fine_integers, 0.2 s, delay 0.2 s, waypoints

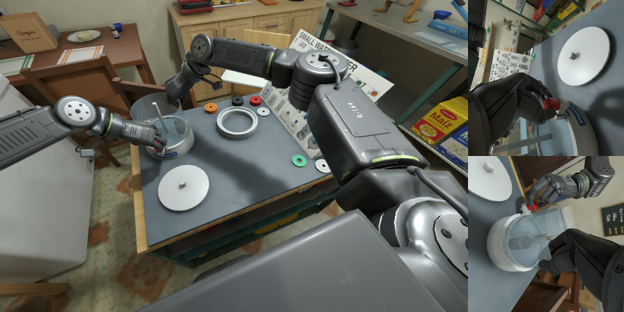R 652 -37 158, 41 11 -90, -26 97 0, 0, tips 11 33 104, 18 44 105, 4 44 105, -8 36 47, -18 35 43. L 535 71 115, 37 -20 -91, 48 88 0, 18, tips 12 -25 104, 20 -55 105, 5 -55 105, -8 -34 52, -17 -34 47. Base. Head -22 54. Camera 123 -27 533, 55 -22 -81, -37 -93 0
65165,-3658,15799,-3530,26814,781,0,1141,3340,10400,1811,4357,10467,380,4372,10505,-841,3600,4666,-1841,3549,4258,53519,7145,11463,6782,26301,-1491,1758,1250,-2466,10408,1984,-5487,10517,478,-5482,10488,-837,-3410,5192,-1747,-3372,4666,0,0,0,-3790,9374

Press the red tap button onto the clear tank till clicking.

65210,-3699,15833,-3434,26908,802,0,1244,5730,9203,1663,3160,9869,385,3244,9894,-859,3530,4727,-1811,3555,4270,53519,7145,11063,6722,26336,-1564,24,1833,-6446,8051,1697,-3281,9596,437,-3371,9376,-831,-3400,4865,-1774,-3343,4371,30,3,-2,-3790,9374
